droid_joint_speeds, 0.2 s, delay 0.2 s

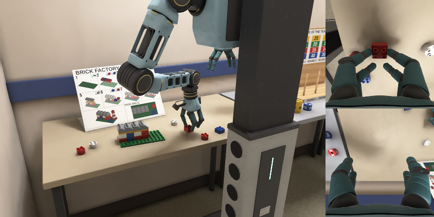R joints 42 54 -56 127 -115 100 153, 367 -187 256, 0 0 -100, 0 100 0, 112, tips 19 -66 131, 19 66 131, -19 66 131, -19 -66 131. L joints 3 33 -65 114 17 -79 -107, 221 69 43, 1 -9 -100, 99 10 0, 28, tips 19 21 131, 19 -22 131, -19 -16 129, -19 16 129. Torso joints 813. Base. Camera -668 616 510, 85 -39 -35, -42 -91 -2

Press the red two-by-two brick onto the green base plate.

[0.00, 0.00, 0.00, 0.00, 0.00, 0.00, 0.00, 0.00, 0.000, 0.000, 0.000, 0.000, 0.000, 0.000, 0.000, 0.000, 0.000, 0.000, 0.000, 0.000, 0.00, 0.01, 0.00, 0.00, 0.01, 0.00, 0.00, 0.89, 0.000, 0.000, 0.000, 0.000, 0.000, 0.000, 0.000, 0.000, 0.000, 0.000, 0.000, 0.000, 0.000, 0.000, 0.000, 0.00]
